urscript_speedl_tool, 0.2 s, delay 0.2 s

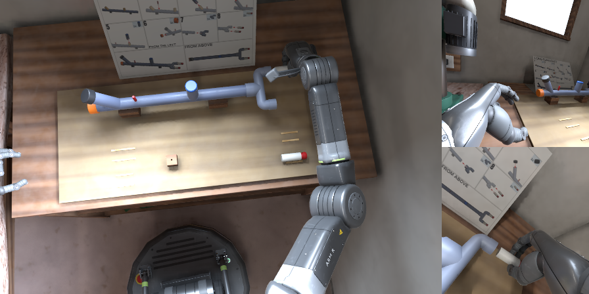R 202 942 434, 1 100 0, -12 0 99, 16, tips 15 30 124, 24 61 125, 6 62 125, -11 42 56, -22 42 51. L -524 909 134, 74 57 36, 19 33 -92, 57, tips 15 -11 124, 24 -83 126, 7 -83 125, -10 -40 66, -21 -39 59. Base. Camera 1019, 1 98 21, 100 -1 0

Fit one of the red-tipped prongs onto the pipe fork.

speedl(in_tool([0.038, -0.001, 0.001, 0.00, 0.01, 0.02]), a=5) # right
rq_move(252) # right
set_thumb([0.000, 0.000, 0.000]) # right
set_index([0.000, 0.000, 0.000]) # right
set_middle([0.000, 0.000, 0.000]) # right
set_ring([0.000, 0.000, 0.000]) # right
set_little([0.000, 0.000, 0.000]) # right
speedl(in_tool([0.000, 0.000, 0.000, 0.00, 0.00, 0.00]), a=5) # left
rq_move(102) # left
set_thumb([0.000, 0.000, 0.000]) # left
set_index([0.000, 0.000, 0.000]) # left
set_middle([0.000, 0.000, 0.000]) # left
set_ring([0.000, 0.000, 0.000]) # left
set_little([0.000, 0.000, 0.000]) # left
set_base([0.000, 0.000, 0.00])
